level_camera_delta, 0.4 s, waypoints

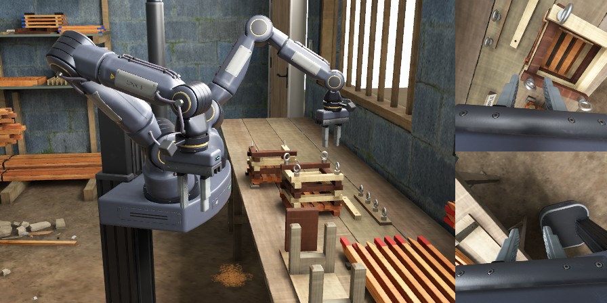R -74 387 988, 0 100 0, -91 0 41, 38. L 363 445 1711, -1 100 0, -90 0 -44, 38. Base. Camera 670, 0 27 96, 100 1 0

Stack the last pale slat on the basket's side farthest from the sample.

R500500500 L559518441500543499500 B500500500
